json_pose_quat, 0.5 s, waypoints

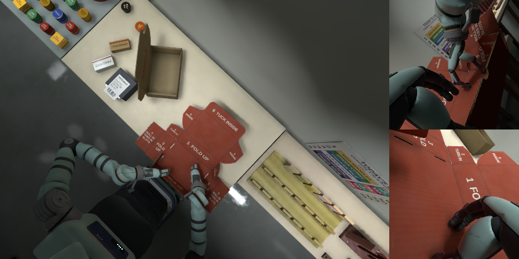R 492 -74 794, 0 0 -100, 67 74 0, 44, tips 13 11 104, 18 67 105, 3 68 105. L 392 48 859, 27 -24 -93, -71 61 -36, 51, tips 13 -7 104, 17 -70 106, 3 -70 105. Base. Camera 589 11 2084, 5 6 -100, 70 -71 0
{"right": {"position": [0.492, -0.074, 0.794], "rotation": [0.002, 0.357, 0.934, 0.001], "gripper": 0.044, "thumb": [0.013, 0.011, 0.104], "index": [0.018, 0.067, 0.105], "middle": [0.003, 0.068, 0.105]}, "left": {"position": [0.392, 0.048, 0.859], "rotation": [0.073, -0.411, 0.893, -0.165], "gripper": 0.051, "thumb": [0.013, -0.007, 0.104], "index": [0.017, -0.070, 0.106], "middle": [0.003, -0.070, 0.105]}, "base": [0.000, 0.000, 0.000]}

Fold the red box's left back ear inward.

{"right": {"position": [0.492, -0.075, 0.785], "rotation": [0.003, 0.357, 0.934, 0.000], "gripper": 0.047, "thumb": [0.013, 0.010, 0.105], "index": [0.017, 0.069, 0.106], "middle": [0.003, 0.070, 0.106]}, "left": {"position": [0.476, 0.096, 0.908], "rotation": [-0.015, -0.482, 0.872, -0.084], "gripper": 0.049, "thumb": [0.013, -0.008, 0.104], "middle": [0.003, -0.071, 0.105]}}
